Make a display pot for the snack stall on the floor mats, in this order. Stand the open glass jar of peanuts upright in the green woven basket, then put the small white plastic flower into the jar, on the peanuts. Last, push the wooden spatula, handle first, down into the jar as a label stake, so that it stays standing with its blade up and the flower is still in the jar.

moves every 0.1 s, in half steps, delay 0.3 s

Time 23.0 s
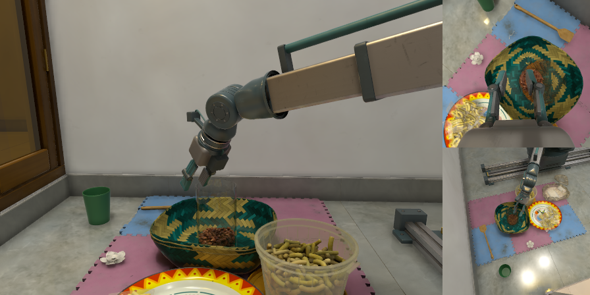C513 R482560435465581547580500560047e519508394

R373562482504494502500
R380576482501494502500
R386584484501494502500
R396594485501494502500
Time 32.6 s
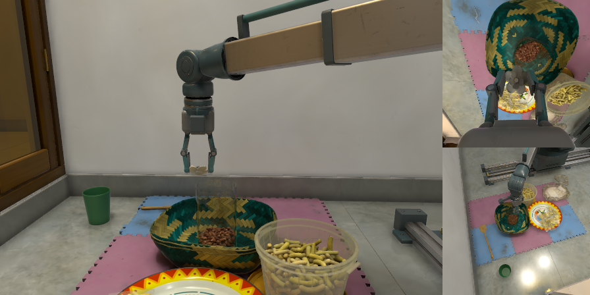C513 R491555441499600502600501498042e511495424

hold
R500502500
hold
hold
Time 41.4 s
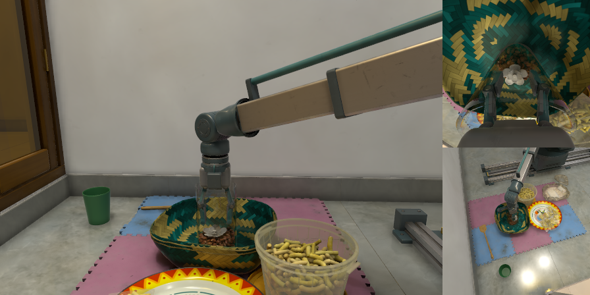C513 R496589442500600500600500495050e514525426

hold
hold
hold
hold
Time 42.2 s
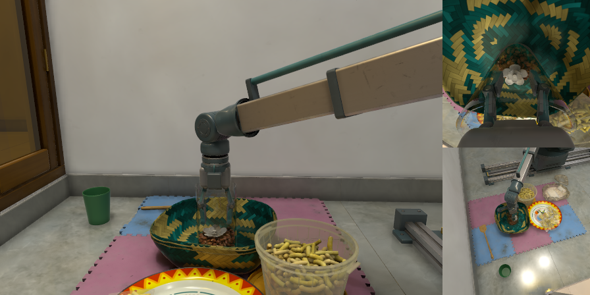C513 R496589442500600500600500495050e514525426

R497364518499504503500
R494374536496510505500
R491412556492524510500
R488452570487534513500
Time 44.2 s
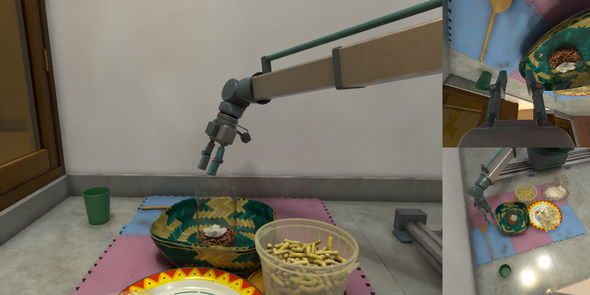C513 R489571486458590486552511416036e528516475

R492552561484548516500
R492556558484546516500
R492562549486538515500
R495568538490530511500
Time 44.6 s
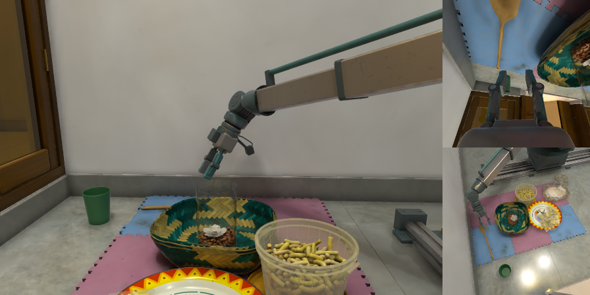C513 R488577496447584491527507404037e532525482

R496552525
R498530513498510504500
hold
hold
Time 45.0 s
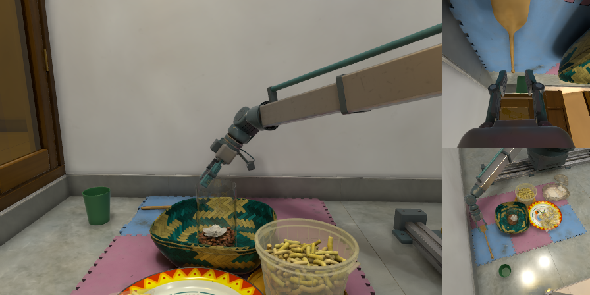C513 R486587504439579497507501400037e534536485

hold
hold
hold
hold
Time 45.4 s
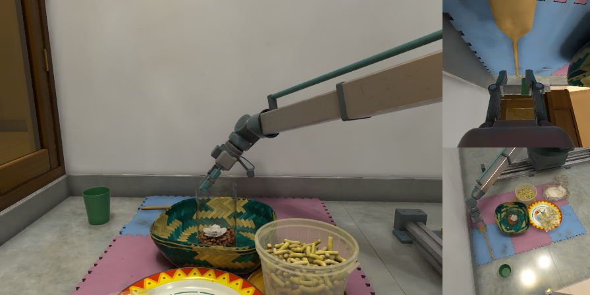C513 R486590505438579498504500400037e534538486

hold
hold
R501522502500498500500
R503546501
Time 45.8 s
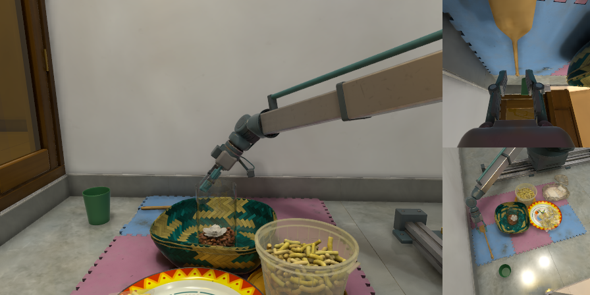C513 R486590505438579498504500400037e534538486

R503570501
R503578501499498498500
R500568500
R500552500
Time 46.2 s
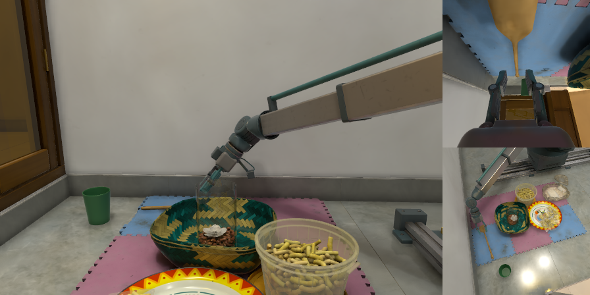C513 R486592505438579498504500400036e534540486

R500530500500500500500
hold
hold
hold
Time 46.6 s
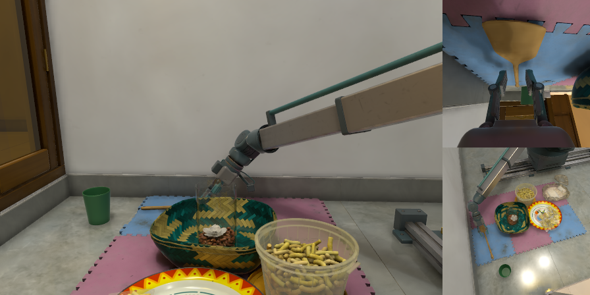C513 R487604505439579497505500400037e534551487

hold
hold
hold
hold
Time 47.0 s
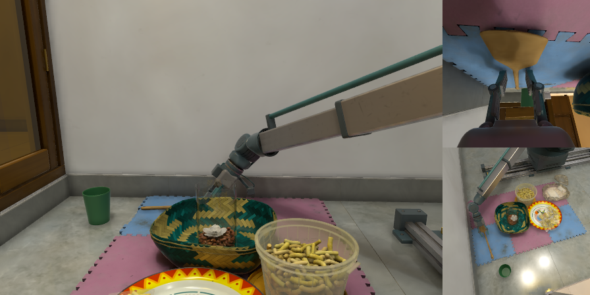C513 R487605505439579497505500400036e534552487

hold
hold
R500500500500500500464
hold
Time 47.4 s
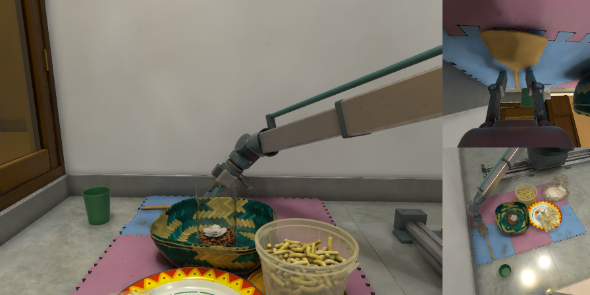C513 R487605505439579497505500400037e534552487

hold
hold
hold
hold
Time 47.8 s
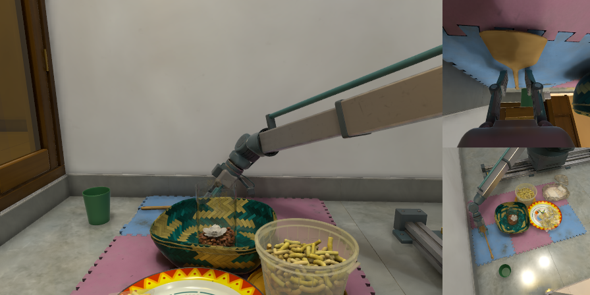C513 R487605505439579497505500400024e534552487

hold
hold
hold
hold
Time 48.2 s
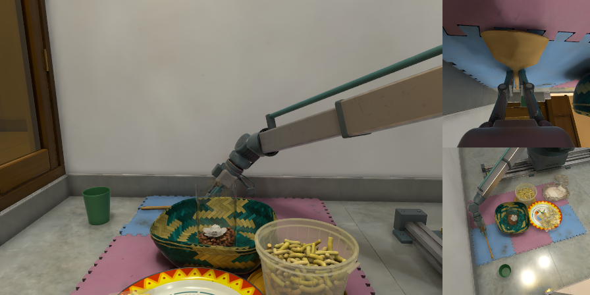C513 R487605505439579497505500400010e534552487

hold
hold
hold
hold
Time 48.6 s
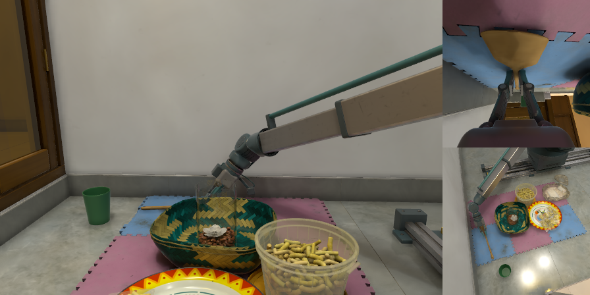C513 R487605505439579497505500400010e534552487

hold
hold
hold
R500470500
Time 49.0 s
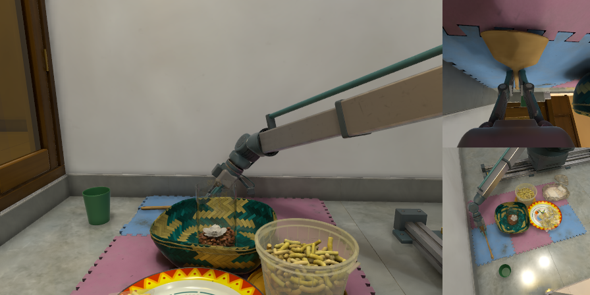C513 R487605505439579497505500400010e534552487

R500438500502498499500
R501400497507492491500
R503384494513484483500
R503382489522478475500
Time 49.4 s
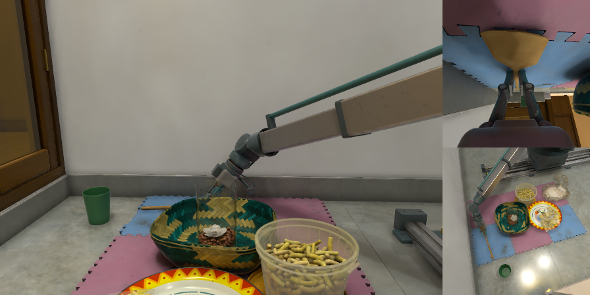C513 R487604505439579497505500400010e534548487

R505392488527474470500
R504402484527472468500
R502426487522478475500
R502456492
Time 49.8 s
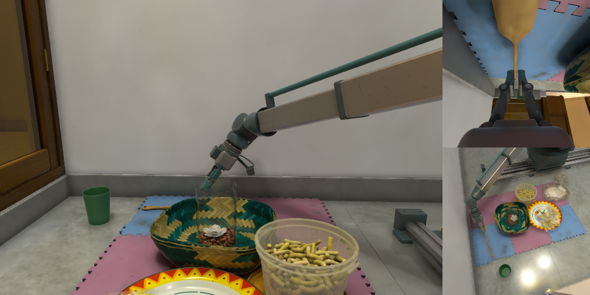C513 R487586504446584498514507401000e530529484

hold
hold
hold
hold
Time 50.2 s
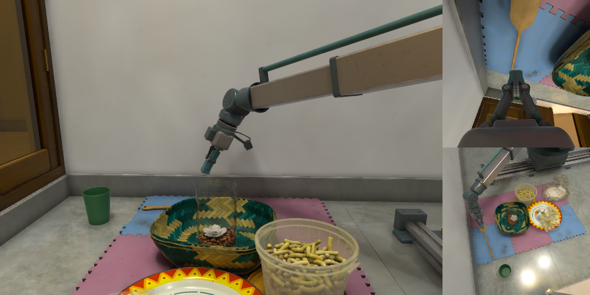C513 R488575502458590503526516405000e526518480

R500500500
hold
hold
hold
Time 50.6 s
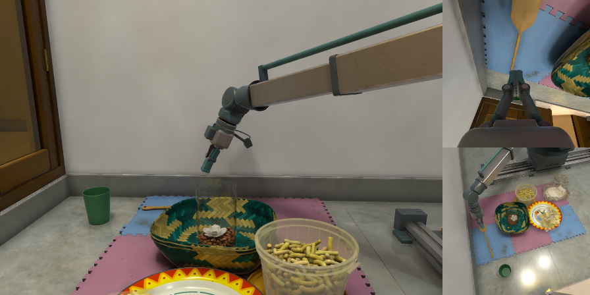C513 R488574502458591503526516405000e526518480

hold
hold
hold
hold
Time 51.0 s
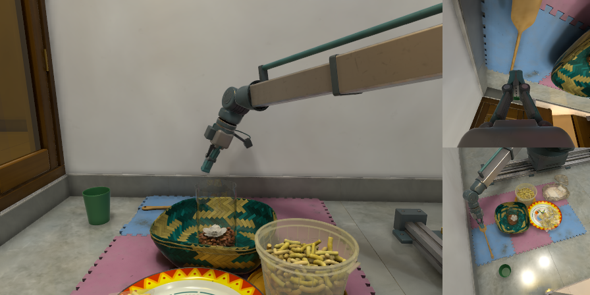C513 R488575502458591503526516405000e526518480

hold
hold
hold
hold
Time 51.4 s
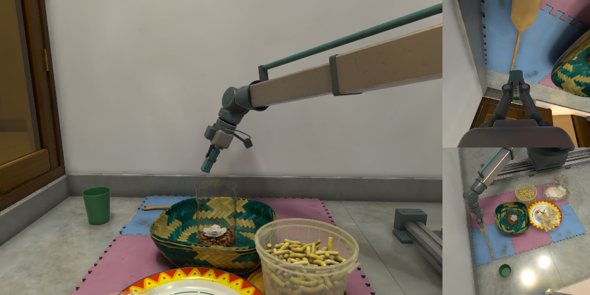C513 R488575502458591503526516405000e526518480

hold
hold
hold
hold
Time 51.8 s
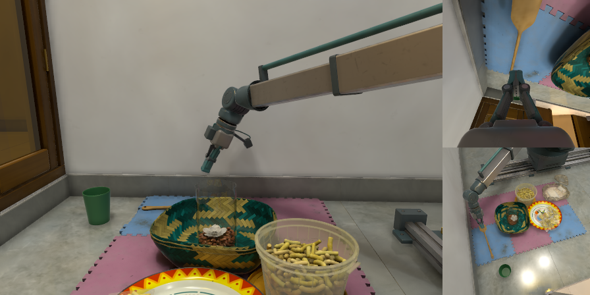C513 R488575502458591503526516405000e526518480

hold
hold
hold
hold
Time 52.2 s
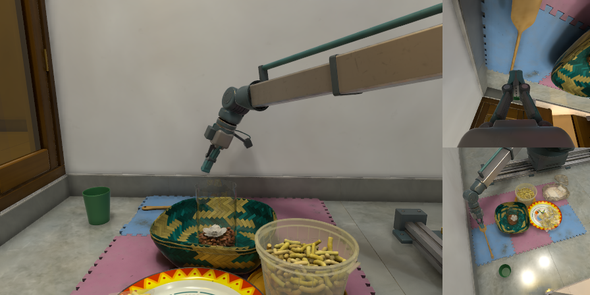C513 R488575502458591503526516405000e526518480

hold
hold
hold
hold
